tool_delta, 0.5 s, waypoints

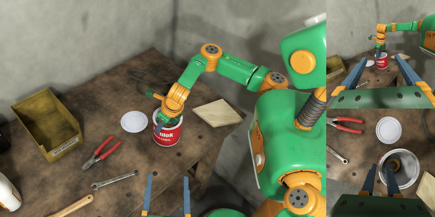R 15 799 583, -21 96 16, 57 -1 82, 24. L 32 650 307, 6 7 100, 100 1 -6, 80. Camera 905, 2 76 64, 100 -3 0

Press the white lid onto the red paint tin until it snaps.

R500500500500500500476 L500500500500500500500
